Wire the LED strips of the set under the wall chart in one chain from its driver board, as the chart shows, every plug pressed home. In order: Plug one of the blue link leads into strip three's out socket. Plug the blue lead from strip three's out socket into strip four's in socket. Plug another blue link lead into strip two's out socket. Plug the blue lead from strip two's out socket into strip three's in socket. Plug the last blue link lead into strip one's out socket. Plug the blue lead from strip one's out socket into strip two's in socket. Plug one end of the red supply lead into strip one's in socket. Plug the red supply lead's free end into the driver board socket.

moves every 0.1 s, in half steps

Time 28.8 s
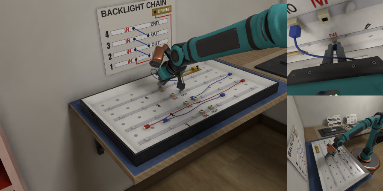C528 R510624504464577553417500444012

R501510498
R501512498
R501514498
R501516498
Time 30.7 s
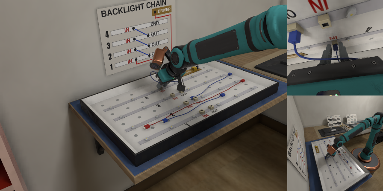C528 R510626504464577553417499444021

R528410463495504509500
R528402469488508517500
R524412479480512525500
R522430483476512529500
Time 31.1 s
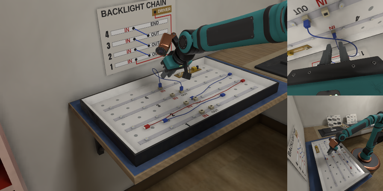C528 R515610499459577550415489448021

R521450483473514532500
R521460484470514532500
R522468485468514530500
R525472485467512528500
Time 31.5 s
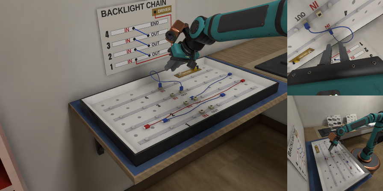C528 R518602496448576540416464460021

R524476486467512525500
R523480483466512523500
R523482484463514521500
R523486484461514519500
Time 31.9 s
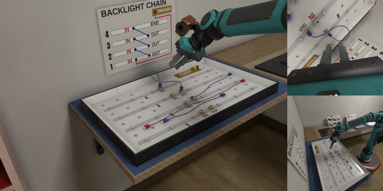C528 R523599494440575528420444476021

R523488487461512517500
R523490487460512514500
R523492487458512514500
R522494485457512512500
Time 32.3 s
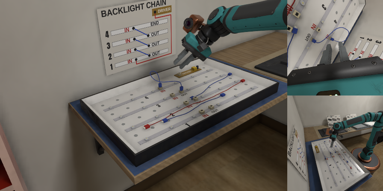C528 R527597492434574514425433499021

R523496485457512508500
R524498486456510506500
R525500488456510502500
R524504488456510502500
